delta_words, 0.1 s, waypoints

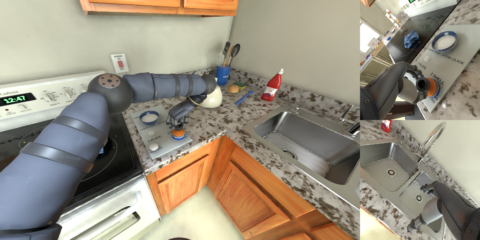R 573 255 78, 0 100 0, 75 0 66, 96, tips 15 -12 123, 21 106 124, 4 106 125, -13 107 122, -28 104 102. L -9 372 422, 0 100 0, 98 0 18, 33, tips 15 -21 124, 24 -71 126, 6 -69 125, -9 -40 62, -21 -39 56. Base. Head 4 39. Camera 447, 0 63 78, 100 0 0

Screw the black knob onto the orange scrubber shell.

R tipaway 0 L left 2 down 1 away 1 cw 21 close 15t502471491i498517495m500513495r500500497l501499499 B500500499 E499500
